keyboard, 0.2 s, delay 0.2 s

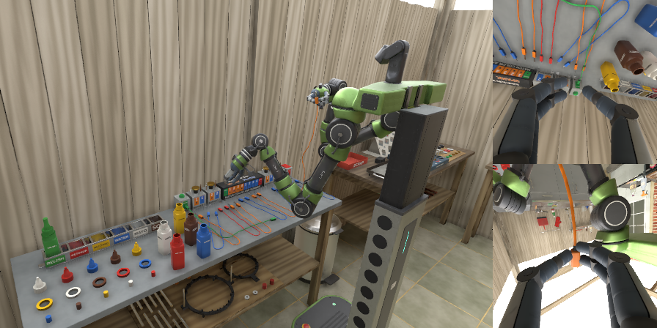R 344 264 1463, -31 19 -93, 94 -9 -33, 5, tips 0 -11 144, 12 10 146, -12 12 146. L -43 631 1334, -36 90 25, -62 -3 -79, 22, tips 0 20 145, 12 -19 147, -12 -19 147. Base. Camera 902, 2 38 93, 100 -5 0

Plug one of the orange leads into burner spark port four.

R> a2 r11 w14 j1 x5
